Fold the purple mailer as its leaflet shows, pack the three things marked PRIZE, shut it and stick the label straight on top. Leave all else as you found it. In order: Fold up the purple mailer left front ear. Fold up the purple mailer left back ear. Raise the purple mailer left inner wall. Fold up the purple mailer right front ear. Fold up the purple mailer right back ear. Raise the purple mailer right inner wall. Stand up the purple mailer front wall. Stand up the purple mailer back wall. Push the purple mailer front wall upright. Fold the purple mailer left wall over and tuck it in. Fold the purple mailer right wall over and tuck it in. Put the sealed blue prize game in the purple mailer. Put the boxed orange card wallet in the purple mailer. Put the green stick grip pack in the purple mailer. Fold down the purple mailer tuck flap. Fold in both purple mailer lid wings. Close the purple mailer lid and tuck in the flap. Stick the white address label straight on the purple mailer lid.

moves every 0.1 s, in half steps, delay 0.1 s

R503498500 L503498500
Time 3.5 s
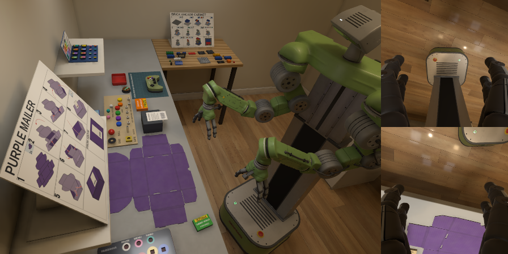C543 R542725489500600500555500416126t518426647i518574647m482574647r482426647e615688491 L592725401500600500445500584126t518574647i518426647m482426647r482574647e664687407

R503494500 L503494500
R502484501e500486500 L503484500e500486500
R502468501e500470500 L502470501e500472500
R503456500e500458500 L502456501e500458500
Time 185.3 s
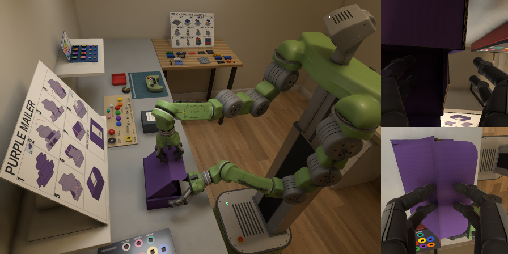C543 R499701415512599502597488520030t518477647i518523647m482523646r482477646e558652452 L502722385409536478525504403094t518555647i518444647m482445647r482555647e634714392

hold
hold
Ri500500499 L516498506
L543496510
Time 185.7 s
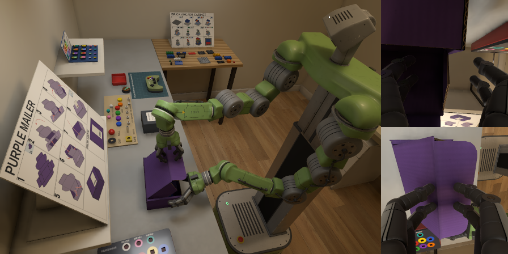C543 R499701415512599502597487520030t518477647i518523647m482523646r482477646e558652452 L502722385409536478525504403095t518555647i518444647m482444646r482555647e634714392

L564492514
L568490515
L557494501498502499500
L535498474495508493500
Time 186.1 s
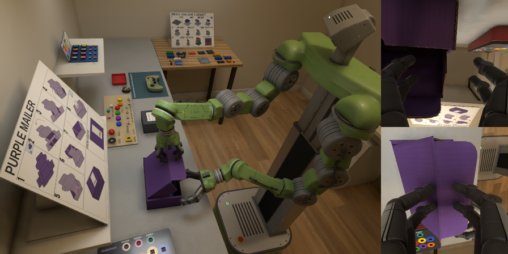C543 R499701415512599502597488520030t518477647i518523646m482523646r482477646e558652452 L515721388409536478525503403095t518555647i518444647m482444646r482555647e645714390

L520498449497508485500
R502500501 L517496430501504477500
L514496431506502468500
L508496444512504458500
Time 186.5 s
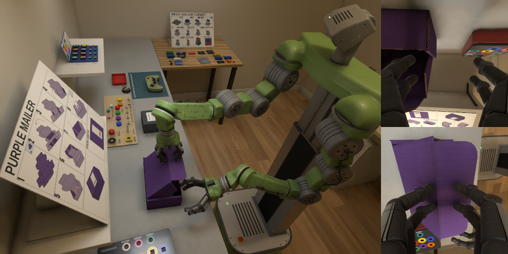C543 R499701415512599502597488520030t518477647i518523646m482523646r482477646e558652452 L520721376414548482521500402095t518555647i518444647m482444646r482555647e649713391

L502500460517506449500
L499502470519508443500
Ri500500501 L497504479525508442500
L497508487531510445500
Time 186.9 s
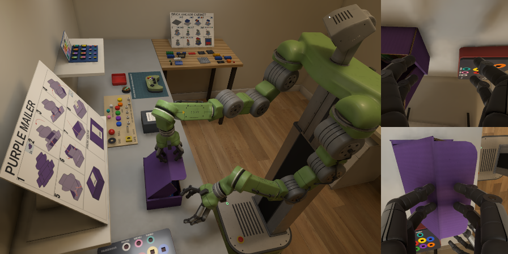C543 R499701415512599502597488520030t518477647i518523646m482523646r482477646e558652452 L521723368438578495516506401095t518555647i518444647m482444646r482555647e630710389

L497512495534510447500
L492516501537510450500
L484518510540508453500
L475522518540506455500
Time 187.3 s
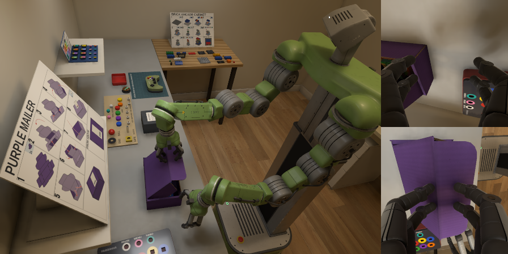C543 R499701415512599502597488520030t518477647i518523647m482523646r482477646e558652452 L520727367472594522514526405095t518555647i518444647m482444646r482555647e607699379

L477518518533504467500
L491508511516502484500
Ri500500499
L505498504500500500500
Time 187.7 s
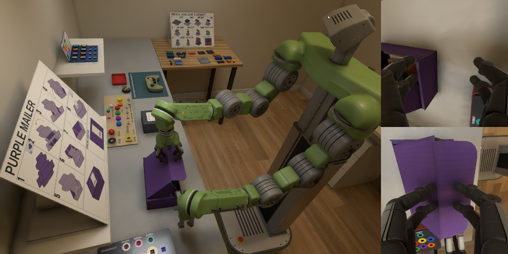C543 R499701415512599502597487520031t518477647i518523647m482523646r482477646e558652452 L516730370492591540519541411095t518555647i518444647m482444646r482555647e592690373

hold
hold
hold
hold
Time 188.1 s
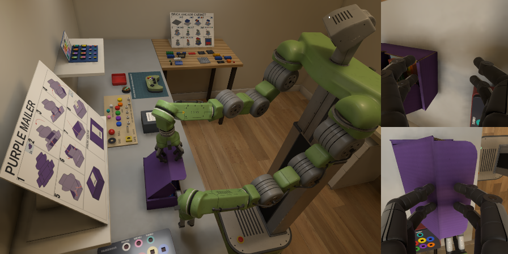C543 R499701415512599502597488520031t518477647i518523646m482523646r482477646e558652452 L517730371492591540519541411095t518555647i518444647m482444646r482555647e592690373

hold
Rt501501500 L500500503
Rm500499501
L502498501
hold
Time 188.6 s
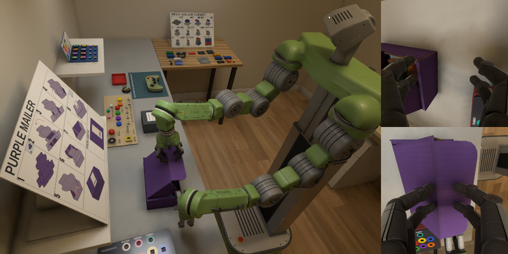C543 R499701415512599502597488520030t519477647i518523646m482523646r482477646e558652452 L516730371492591540519541411095t518555647i518444647m482444646r482555647e592690373

hold
hold
Rt499500499 L495504503
L488508505
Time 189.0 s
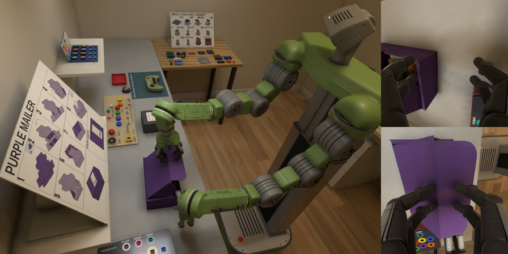C543 R499701415512599502597488520030t519477647i518523646m482523647r482477646e558652452 L516730371492591540519541411095t518555647i518444647m482444646r482555647e592690373

Rm500499499 L485510506
L486512504
L492514504
R503500503500500503500i500499500m500498499 L500514503
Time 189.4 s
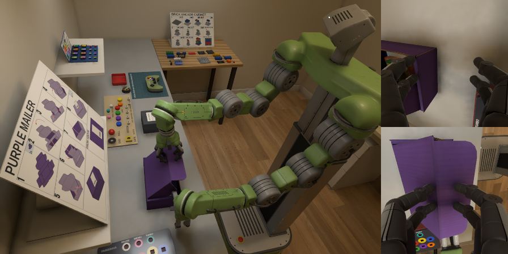C543 R499701415512599502597488520030t518477646i518523646m482522646r482477646e558652452 L513733371492591540519541411095t518555647i518444647m482445646r482555647e590690373

R503502503498500512500t500503500i500494499m500493499r500506499 L502510501
R503506500496500520500t500505499i500492498m500492498r500508498 Li500502500m500501501
R503508500493500523500i500493498m500492498r500508498
R502510501495500525500t500504499i500494498m500493498r500507498 Li500504500m500502501
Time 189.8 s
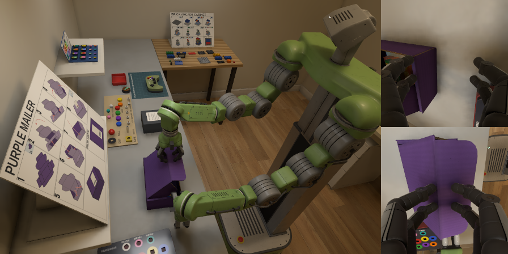C543 R499702415502600500598498520021t518480645i518518645m482518645r482481645e561657453 L513734371491591541518542411097t518555647i518442646m482443646r482555647e589690372

R502510501495500525500i500497500r500505499
R500512503494500526500t500501500i500500501m500497500r500502500 Lm500503501
R500516503494500526500t500499501m500498501r500500501 Li500504501
R500520503497500526500i500502501m500500501
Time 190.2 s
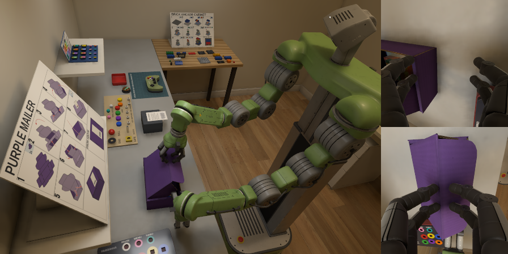C543 R499703415483598496596518520017t518483645i518515645m482516645r482484645e569668456 L513734371491591541518542411096t518555647i518443646m482443646r482555647e589690372

R500524503495500527500t500495502i500507502m500507502r500493502 Li500504501
R503530503494500529500t500495501i500509502m500509502 Li500504501
R510536503494500532500m500509501
R516540506493502536500i500503500m500506501 Li500505501m500503501
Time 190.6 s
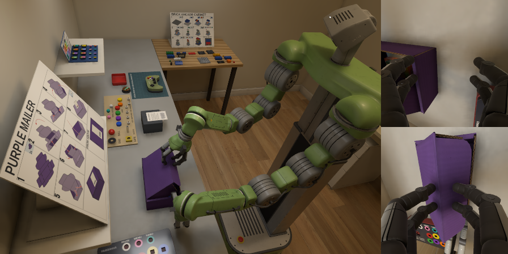C543 R499708415463592492590538519029t518478647i518522647m482522646r482478647e578681460 L513734371491591541518542411096t518555647i518443646m482444647r482555647e589690372

R522546508493502536500i500500499m500504501
R525550508494500532500i500499500m500502501 Li500506501m500502500
R516542506497500519500t501506499m500500501r500505499
Rt501504499i500497500m500497500r500504499
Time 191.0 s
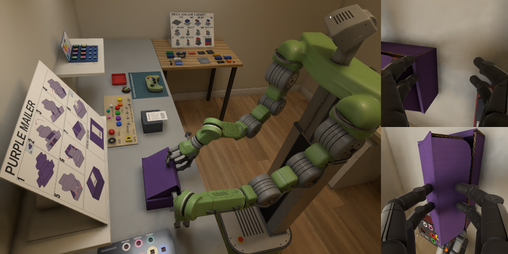C543 R503715416441580488578560516035t518475647i518526647m482528647r482475647e593695467 L513733372491591541518542411096t518555647i518444646m482444647r482555647e589690372

Rt501504499m500496499
Ri500495499m500494499
Rm500493499r500504499 Li500506501
Rt500504499i500494499m500493499
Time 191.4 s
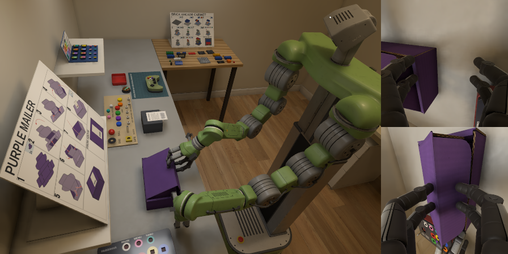C543 R503715416440579488577562516034t519476647i518526647m482528648r482476647e595697469 L513734372491591541518542411096t518555647i518444646m482444646r482555647e589690372

Rm500492498 L504510501
R496504502499498502500i500495499m500492498 L503512500m500502501
R492506501496496507500t499504499m500492498r500504499
R489508501498496512500i500495499 Li500507501
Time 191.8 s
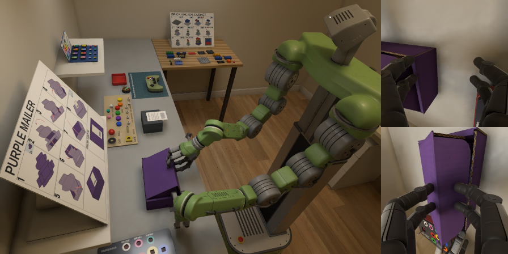C543 R503716416439578487576562516031t519477646i518524647m482525647r482477646e595697469 L513734371491591541518542411096t518555647i518443646m482443646r482555647e589690372

R493510502498498512500 Li500508501m500504501
R499512502498500509500m500493499 L503510503
Rt500502500
Rr500502500 Li500509502
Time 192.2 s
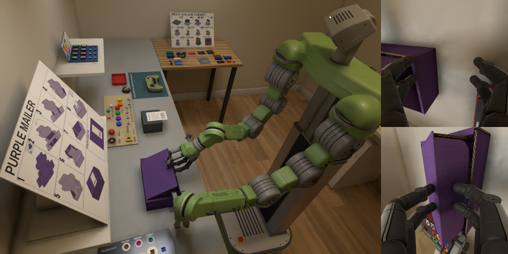C543 R502717416434573485572568516028t518478646i518522646m482524647r482478646e598699471 L513734371491591541518542411096t518555647i518443646m482443646r482555647e589690372

Lm500505502
Ri500498500
R499510502499498502500t501502500i500499500m500493498 Li500509501
R505522504498496506500
R506528505499496502500 Lm500505501
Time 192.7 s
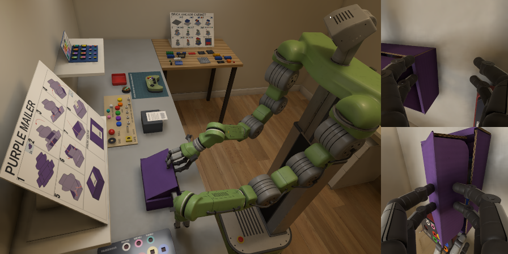C543 R502717416433573484571568517028t518478647i518521647m482523647r482478646e599700472 L513734371491591541518542411096t518555647i518444647m482444647r482555647e589690372

R505518504504498485500t500501500i500499500r500501500 Li500509501
R503512503508500472500m500495499
R503510503509500468500i500500499
R505514504510500466500i500502500m500501500 Li500509500m500505500
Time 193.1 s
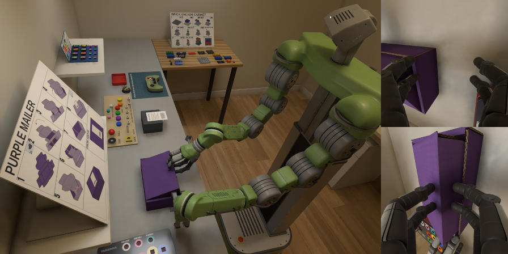C543 R504721416440579484576562520027t519478647i518521647m482519646r482478646e597699471 L513734372491591541518542411095t518555647i518444647m482444647r482555647e589690372

R506514502509500468500m500504501
R506516502506500471500m500505501r500501500 L503504503
R506522502505500475500t500500499 L503488503496496499500
R506524502505500481500 L509474502493492499500
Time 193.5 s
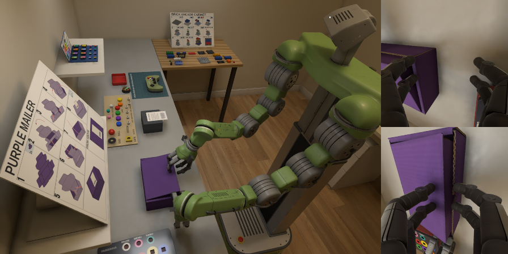C543 R505724417460591489588541523029t519478647i518523647m482521646r482477647e589693466 L513734372491591541518542411095t518555647i518445646m482445646r482555647e589690372

R506520502503500487500t500499500 L521462500490492502500i500503501m500501501
R505514504502500494500 L539456494485494506500i500495500m500497500
R503506503503500497500 L562454489478496510500i500493500
R502492501 L573456485473498514500
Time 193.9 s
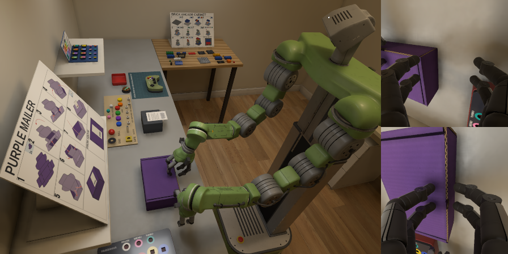C543 R506729417470595492592531524029t519477646i518523647m482522646r482476647e586692465 L517727371487593534523536410089t518555647i518451647m482447647r482555647e595691375

R502470501501500496500 L577456483471498512500
R504454514r500500499 L577458483471498510500i500498500m500499500
R512450544499500504500r500499500e496492502 L575458482470498511500e576492530
R522452571497502513500 L574458484471498512500
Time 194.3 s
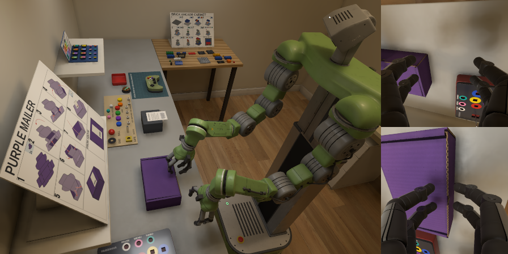C543 R507724418472596493593529524030t519477646i518523647m482522646r482478646e585689464 L533717366476596514522519404094t518555647i518445647m482445647r482555647e611694381

R526452584496502517500 L577456486471498512500
R528454588496502517500 L564466489477498509500
R526454587496502517500 L532482493487500503500
R524456586497502516500 L507498498496500499500
